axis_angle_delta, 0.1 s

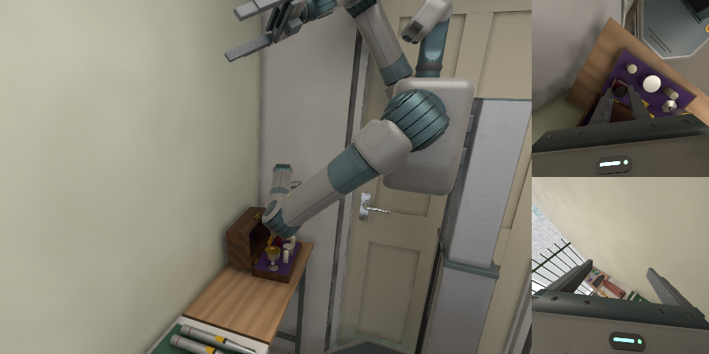R 451 353 776, 49 76 -42, 59 -65 -48, 128. L 509 -98 92, 0 0 -100, -75 66 0, 34. Camera 83 956 661, 41 -87 -28, -90 -43 3

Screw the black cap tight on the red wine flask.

right position: 0.0 0.0 0.0
left position: 0.0 0.0 0.0; rotation: -0.05 0.02 -1.00 0.1; gripper: 3.1
